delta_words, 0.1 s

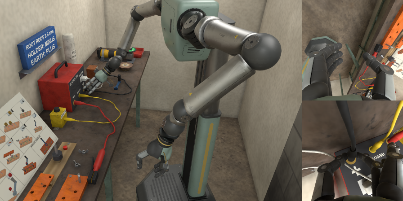R -373 851 1500, -68 67 -28, 2 -37 -93, 17, tips 0 -20 144, 23 89 140, 0 14 146, -23 85 142. L 14 759 732, -34 94 5, -94 -34 -6, 51, tips 0 36 145, 23 -35 146, 0 -34 147, -23 -33 147. Base. Camera 900, 2 53 85, 100 -3 0

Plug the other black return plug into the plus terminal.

R left 4 up 1 away 1 ccw 3 tipright 1 close 15t500537478i500498502m500453463r500495503 L right 0 open 1t500500500i500500500m500499500r500500500 B500500500
